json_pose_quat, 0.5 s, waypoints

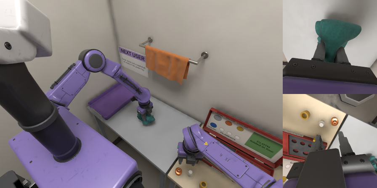R 352 -237 952, 0 0 -100, -47 88 0, 46. L 505 101 868, 3 -1 -100, 99 -17 3, 25. Base. Camera 34 -278 1638, 56 48 -68, 60 -80 -7
{"right": {"position": [0.352, -0.237, 0.952], "rotation": [0.000, -0.244, 0.970, 0.000], "gripper": 0.046}, "left": {"position": [0.505, 0.101, 0.868], "rotation": [0.014, 0.764, 0.645, 0.007], "gripper": 0.025}, "base": [0.000, 0.000, 0.000]}

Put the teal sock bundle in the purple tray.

{"right": {"position": [0.352, -0.236, 0.952]}, "left": {"position": [0.594, 0.302, 0.890], "rotation": [0.123, 0.598, 0.790, 0.055], "gripper": 0.024}}
